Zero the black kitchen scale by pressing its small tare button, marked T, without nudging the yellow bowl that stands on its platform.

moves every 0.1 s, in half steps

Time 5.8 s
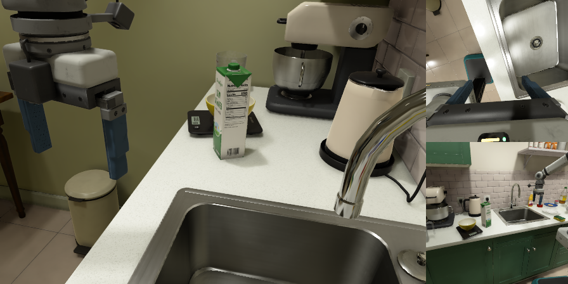C528 R463552332500600500590500457110e380453318

R500500500500500500460
R500500512500500500460
R500502528500500500460
R501502553502500499460
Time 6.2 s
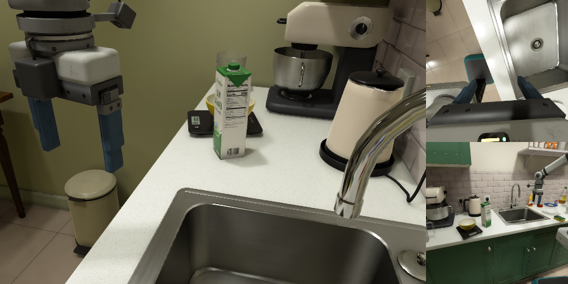C528 R463552336500600500590500457087e381453318

R502504573502500499460
R503506591502500499460
R504508605501500497460
R505508611502500499460
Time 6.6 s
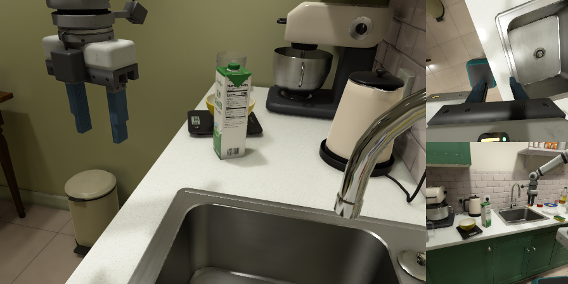C528 R463554355502600501590499457051e385453321

R504508612502500499460
R505510611502500499460
R507510610502500499463
R508512612502500499500
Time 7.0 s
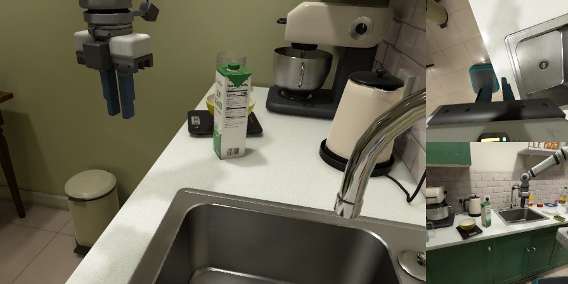C528 R464556378502600501590499456015e393455329

R510512610
R510514610503500498500
R512516609
R513518608
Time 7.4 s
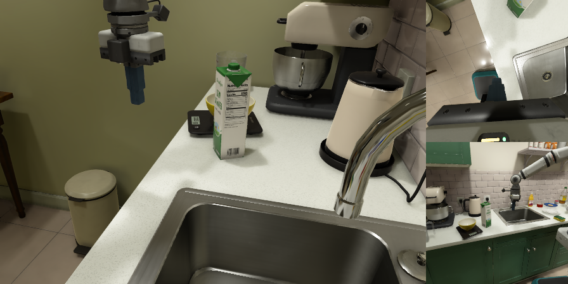C528 R466559401503600502590498456000e401460341

R516520609502500499500
R516522609
R518524608502500496500
R521526606
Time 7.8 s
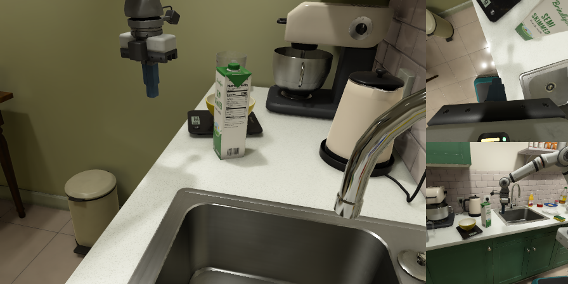C528 R469564423504600502590497456000e409468356

R523530605
R526534603502500499500
R529538599
R535544593
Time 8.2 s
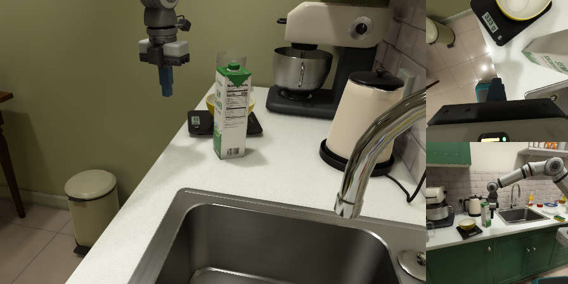C528 R475571444504600503590497456000e417481371

R540550590503500498500
R546558582
R554564571
R555564553
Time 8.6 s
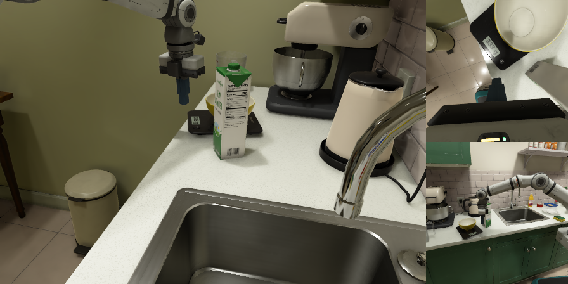C528 R484583461505600503590497456000e426501385

R552560537
R542548519
R531536509
R521522504
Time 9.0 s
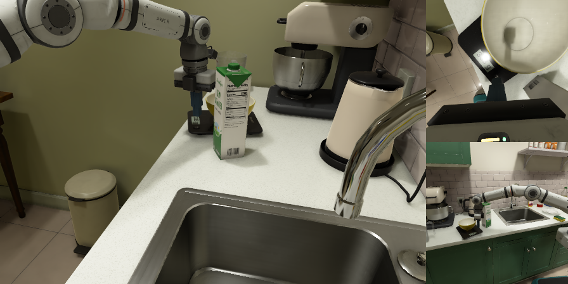C528 R492593465505600504590497456000e432518390

hold
hold
hold
hold
hold
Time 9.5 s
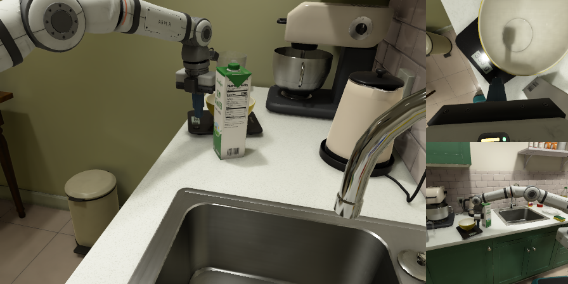C528 R493593465505600504590497456000e433520390

hold
R497504499
R497508499
R497510499
R497510499
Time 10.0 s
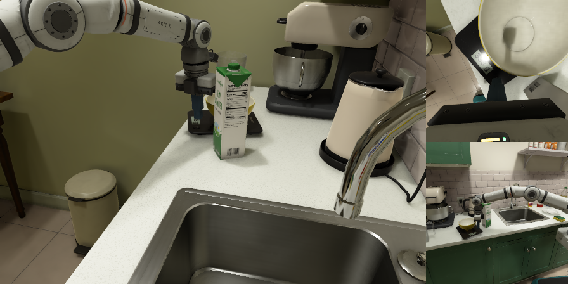C528 R492594465505600504590497456000e433520390

R497510499
R498510501
R498510501
R499512498
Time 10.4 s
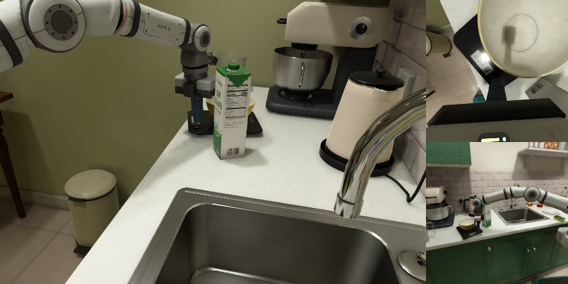C528 R492597465505600504590497456000e433520391

R499512498
R499510498
R500510500
R500510500
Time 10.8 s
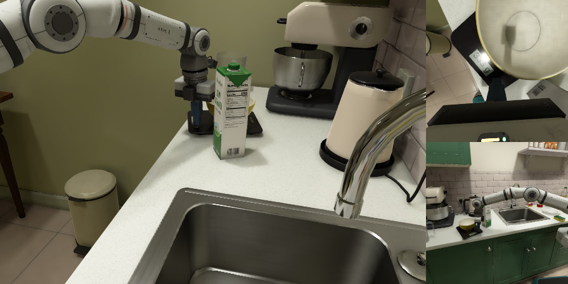C528 R492599465505600504590497456000e433521391

R500510500
R500508500
R500508500
R500506500
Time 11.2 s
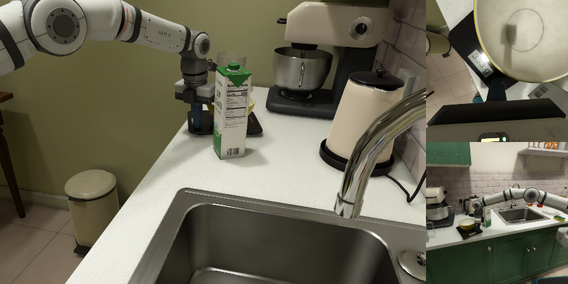C528 R492601465505600504590497456000e433522391

R499506498
R499508498
R499510498
R500500500
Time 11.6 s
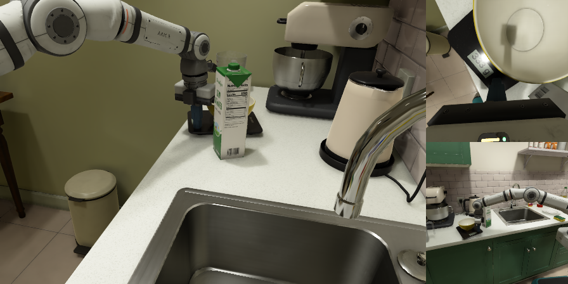C528 R492602465506600504590497456000e433522391

hold
hold
hold
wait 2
R499486498
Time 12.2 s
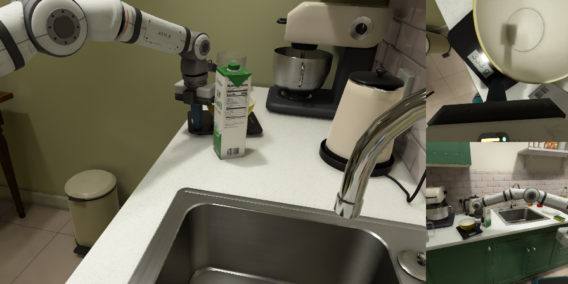C528 R492601465505600504590497456000e433522391

R496468498
R493446497
R489432497500500500540
R482422497500500500540
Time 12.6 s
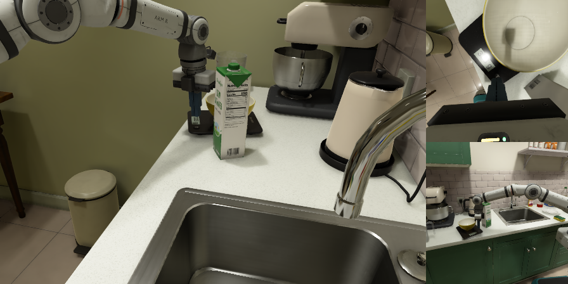C528 R490590464505600504590497456005e431516390

R473416493500500500540
R464416491500500500540
R459420490500500500540
R456436489500500500540
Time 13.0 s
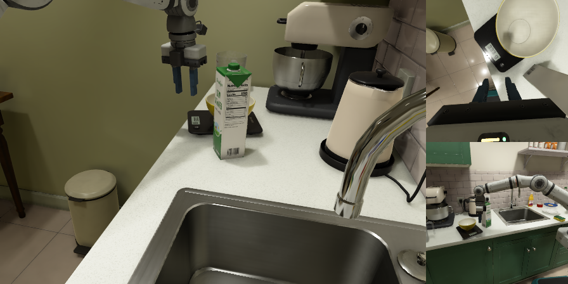C528 R483574463506600504590497456041e426504386

R459448490500500500540
R467464492500500500540
R476476495498500501540
R486488497498500501540
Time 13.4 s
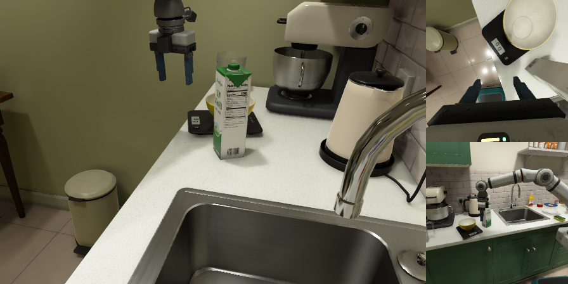C528 R477567461506600504590497456077e421495383

R495496499500500500538
hold
hold
hold
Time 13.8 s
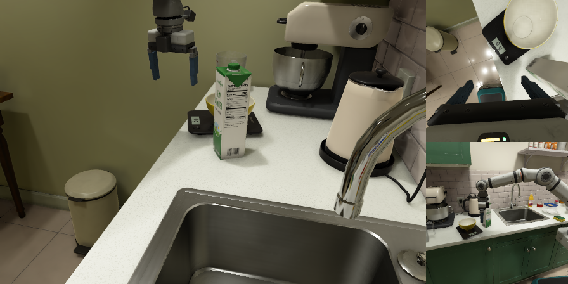C528 R476567461506600504590497456110e420494383

hold
hold
hold
hold
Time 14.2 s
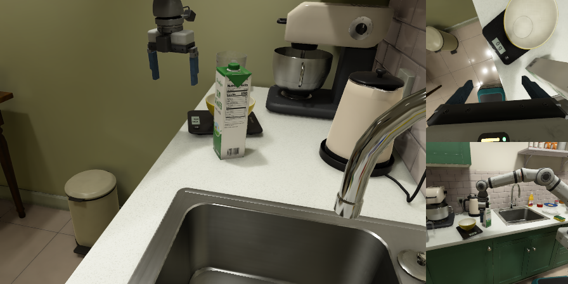C528 R476567461506600504590497456110e420494383

hold
hold
hold
hold
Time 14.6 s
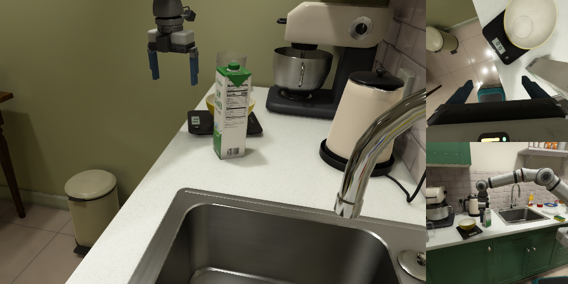C528 R476567461506600504590497456110e420494383

done
